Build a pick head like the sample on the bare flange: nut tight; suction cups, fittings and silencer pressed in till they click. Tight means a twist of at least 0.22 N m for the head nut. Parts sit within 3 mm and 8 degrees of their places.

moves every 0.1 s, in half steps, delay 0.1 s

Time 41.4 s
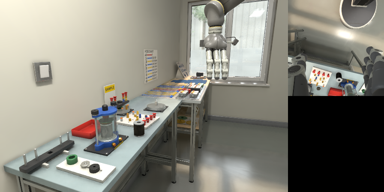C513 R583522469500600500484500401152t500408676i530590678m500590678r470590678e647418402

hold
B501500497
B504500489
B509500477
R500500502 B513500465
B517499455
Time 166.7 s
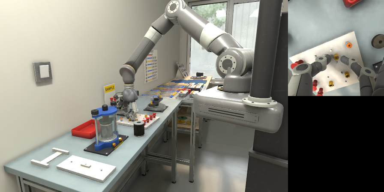C513 R478590514499600502439498580024t500475676i530625657m500522678r470623659e544450493

hold
hold
Rt500506500m500496501
hold
Rm500495500
Rt500506500m500494500
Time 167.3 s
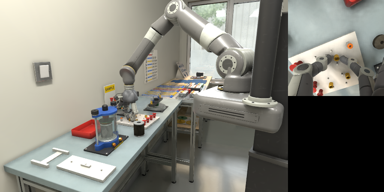C513 R478591514499600502439498580021t500477676i530625657m500521678r470623659e544451493

Rt500506500m500494500
Rt500501499m500498499
Rt500503498i500498502m500495497r500499500
Ri500496504r500497502
R500492502t500505499i500494505m500493498r500496503
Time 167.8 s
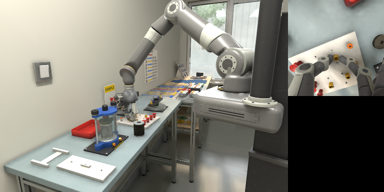C513 R478592514499600502439498580013t500481676i530624657m500517678r470622659e544451493

R501476502i500495504r500499501
R509456513i500496503
R525442533i500495503r500503498
R542436560i500495503r500501499
R558438581i500495504
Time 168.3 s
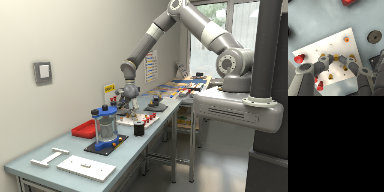C513 R481583518498600503439497579012t500482676i530616664m500517679r470617664e549446492

R566444596
R569450600i500497502r500498501
R569456600i500499500r500497502e556496523
R571462603
R568472596i500500499r500496503
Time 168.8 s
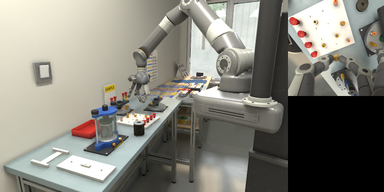C513 R498568543498600502439497579012t500482676i530610668m500517679r470615665e565441496

R559484585
R543496565
R527510540
R514512518
R505506505
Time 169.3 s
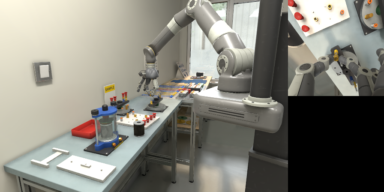C513 R512565563498600502439498579012t500482676i530610667m500517679r470611668e572444502

hold
hold
R500508500499500498500
R500516502495500495500
R498524501
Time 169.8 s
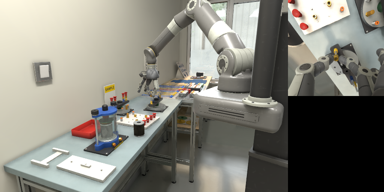C513 R513566564499600502439498579012t500482676i530610667m500517679r470611668e572445503

R498528501
R500526498
R500520500
R500512500
hold
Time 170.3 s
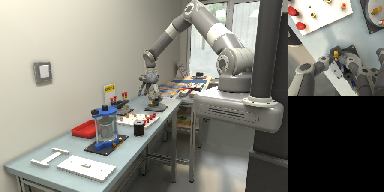C513 R513573564501600500439501579012t500482676i530610667m500517679r470611668e570449506

hold
Rt500503499i500500501m500495499
Rt500501500i500500501m500498500
Rt500499500i500499500m500501500
Rt500498500i500499500m500502500
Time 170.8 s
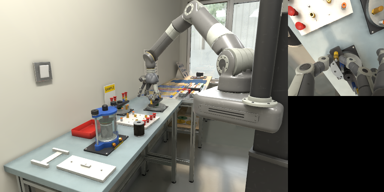C513 R513573564501600500439501579013t500482677i530611668m500518679r470611668e570450506

Rt500496500m500503500
Rt500495500m500504500
Rt500495499i500508495m500504499r500507495
Ri500509494r500510492
Ri500509494m500501499r500511492
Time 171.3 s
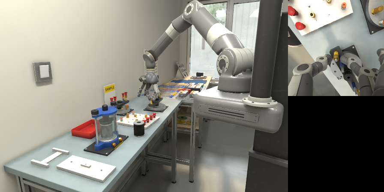C513 R513573564501600500439501579023t500476676i530614665m500522679r470614666e570450506

Ri500508494r500508494
R500498500i500506495r500505496
R500482500r500502498
R500466498i500502498
R497462487r500501499
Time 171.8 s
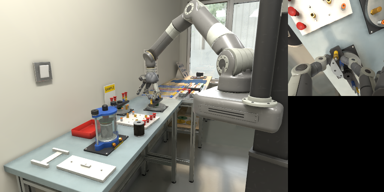C513 R513571564501600500439500580024t500475676i530623658m500523678r470623659e570449505

R489468472r500504496e506478483
R475482446r500504496
R464494423500500500500
R455508402501500502500r500504496
R453518395r500503497
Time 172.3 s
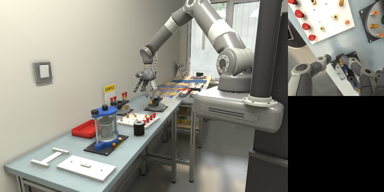C513 R506566550500600500439500580024t500475676i530624657m500523678r470622660e570442499

R455526395
R454530397500500500500
R454536397501500502500e467496477
R457540402r500503497
R467540421
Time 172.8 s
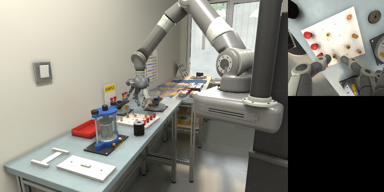C513 R494574522499600502440498580024t500475676i530624657m500523678r470621660e561438490

R474540440
R483534463r500503497
R491524479
R498512493r500503497
R500504498r500503497
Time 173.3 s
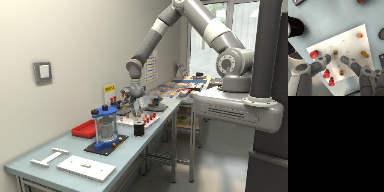C513 R488583510499600502440498580024t500475676i530624657m500523678r470619662e553440488

Rr500506494
hold
R500502500r500507494
R500512500
R500522500r500503497
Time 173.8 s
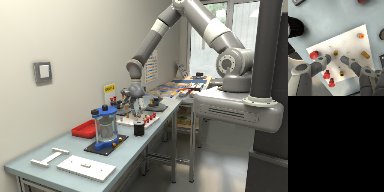C513 R489584510498600502439498580024t500475676i530624657m500523678r470621661e552441488

R500530500r500503497
R500534500
R502528500r500505496
R500518500
Rr500503497
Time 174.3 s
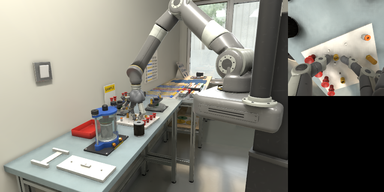C513 R489591510499600502440498580024t500475676i530624657m500523678r470623658e549445490

hold
hold
Rt500504500m500495500
hold
Rt500504500
Rt500504500m500495500
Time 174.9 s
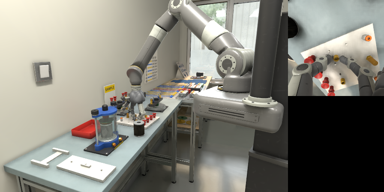C513 R489592509499600502439498580019t500477676i530624657m500519678r470625657e548445490

Rt500504500m500495500
Rt500504500m500495500
Rt500501500m500499499
Rt500502499i500497503m500496498r500496504
R500494502i500495505r500493506
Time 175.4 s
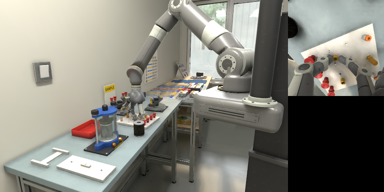C513 R489592509499600502439498580012t500480676i530624657m500516678r470625657e548445490

R501478502t500503499i500493506m500495498r500493506
R505460512i500493506
R515448531i500496503m500495499r500495504
R526444560i500497502e549480509
R538444586500500500500e555486518
